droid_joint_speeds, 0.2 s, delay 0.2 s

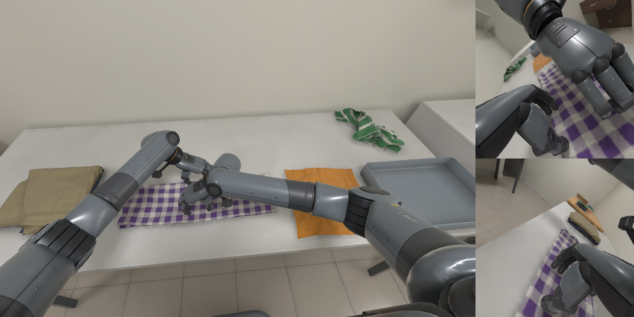R joints 43 27 -67 92 66 -50 -27, 483 84 835, 0 0 -100, 4 100 0, 54, tips 16 11 124, 27 82 124, 6 82 124, -16 82 121. L joints 40 25 -36 66 77 -72 -68, 598 85 836, 0 -1 -100, 3 100 -1, 54, tips 17 -11 123, 27 -82 124, 6 -83 125, -16 -82 121. Torso joints 735. Base. Head -7 49. Camera 128 -9 1488, 66 -8 -75, -12 -99 0

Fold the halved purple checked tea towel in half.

[-0.04, -0.01, -0.01, -0.03, -0.01, 0.05, -0.03, 0.43, 0.000, 0.000, 0.000, 0.000, 0.000, 0.000, 0.000, 0.000, 0.000, 0.000, 0.000, 0.000, -0.03, -0.01, -0.01, 0.00, -0.01, 0.03, -0.02, 0.43, 0.000, 0.000, 0.000, 0.000, 0.000, 0.000, 0.000, 0.000, 0.000, 0.000, 0.000, 0.000, 0.000, 0.000, 0.000, 0.00, 0.00, 0.00]
